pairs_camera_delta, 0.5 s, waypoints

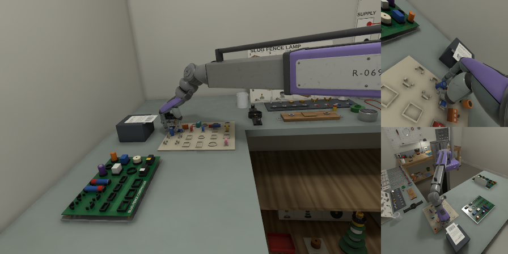R -75 8 908, 10 92 37, -99 4 17, 5, tips 15 31 122, 15 66 123, 7 36 87, -8 32 78, -18 32 70. Base. Camera 376, -10 -92 -38

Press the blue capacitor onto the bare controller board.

position x=-13 y=-23 z=-24 grip=-5 thumb thumb_x=+1 thumb_y=+5 thumb_z=-2 index index_x=+1 index_y=-3 index_z=-1 middle middle_x=+0 middle_y=+0 middle_z=-1 ring ring_x=+0 ring_y=+0 ring_z=-1 little little_x=+0 little_y=+0 little_z=+0 | base forward=+0 left=+0 turn_left=+0.0
